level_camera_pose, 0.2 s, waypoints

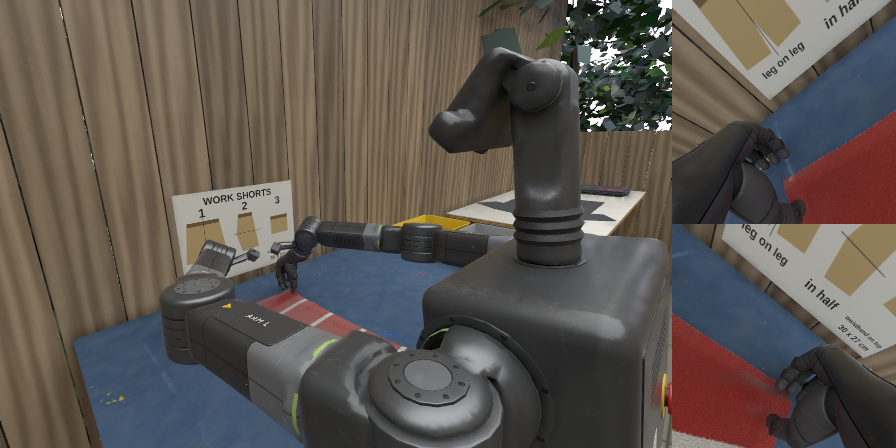R -160 457 950, 1 100 -1, -68 1 73, 31, tips 15 25 124, 21 68 125, 4 72 126, -12 67 122, -27 69 109. L -346 446 797, -6 100 6, 68 9 -73, 52, tips 15 -14 124, 21 -80 126, 4 -81 125, -12 -81 121, -28 -83 109. Base. Camera 491, -1 26 97, 100 3 0
R460614487501600499432501573031t500500500i500500500m500500500r500500500l500500500 L414611449494600506568509427052t500500500i500500500m500500500r500500500l500500500 B500500500

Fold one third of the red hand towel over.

R460609487500600499432501573051t500488500i500513500m500509500r500512500l500515500 L414607448494600506568509427052m500500499r500500501l500500499
